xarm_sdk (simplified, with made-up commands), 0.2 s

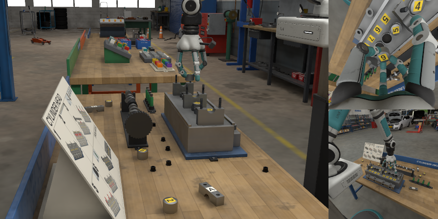R 478 -154 209, 0 -1 -100, 97 -24 0, 29, tips 0 -22 146, 89 -29 145, 14 18 146, -13 18 146, -89 -29 145. Base. Camera 816 1286 466, -16 -95 -26, -99 16 1
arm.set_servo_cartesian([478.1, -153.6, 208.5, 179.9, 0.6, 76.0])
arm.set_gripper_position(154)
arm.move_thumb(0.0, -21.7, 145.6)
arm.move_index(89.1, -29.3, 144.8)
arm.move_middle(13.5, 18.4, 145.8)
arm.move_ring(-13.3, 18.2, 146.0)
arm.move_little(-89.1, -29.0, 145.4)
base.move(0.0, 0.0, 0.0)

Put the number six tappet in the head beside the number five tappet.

arm.set_servo_cartesian([479.3, -134.4, 169.7, 179.9, 0.2, 74.0])
arm.set_gripper_position(76)
arm.move_thumb(0.0, -3.1, 134.7)
arm.move_index(89.9, -29.0, 144.6)
arm.move_middle(2.6, 4.4, 136.6)
arm.move_ring(-1.4, 2.3, 135.9)
arm.move_little(-88.8, -28.8, 145.5)
